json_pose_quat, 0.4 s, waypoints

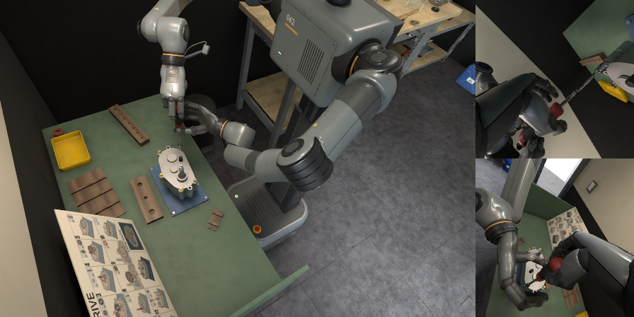R 465 -100 1153, 0 0 -100, 53 85 0, 25, tips 17 25 124, 25 65 124, 6 69 125, -13 42 57. L 468 -112 1084, 94 -35 -1, 35 93 14, 52, tips 17 -12 123, 27 -81 125, 6 -81 124, -16 -81 121. Base. Camera 682 495 1807, -36 -45 -82, -86 50 10
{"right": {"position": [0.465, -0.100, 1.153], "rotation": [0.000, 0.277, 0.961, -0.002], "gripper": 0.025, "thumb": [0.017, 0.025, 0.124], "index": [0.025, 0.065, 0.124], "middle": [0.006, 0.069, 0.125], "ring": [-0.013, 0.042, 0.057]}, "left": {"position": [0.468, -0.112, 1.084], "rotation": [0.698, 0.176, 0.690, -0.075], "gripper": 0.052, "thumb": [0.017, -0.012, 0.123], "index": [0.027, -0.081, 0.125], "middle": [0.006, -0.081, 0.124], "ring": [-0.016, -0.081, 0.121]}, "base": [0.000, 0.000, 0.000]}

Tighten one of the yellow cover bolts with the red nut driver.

{"right": {"position": [0.470, -0.112, 1.154], "rotation": [-0.002, 0.351, 0.936, 0.000], "gripper": 0.010, "thumb": [0.018, 0.042, 0.119], "index": [0.024, 0.058, 0.122], "middle": [0.006, 0.060, 0.122], "ring": [-0.013, 0.041, 0.057]}, "left": {"index": [0.026, -0.081, 0.124]}}
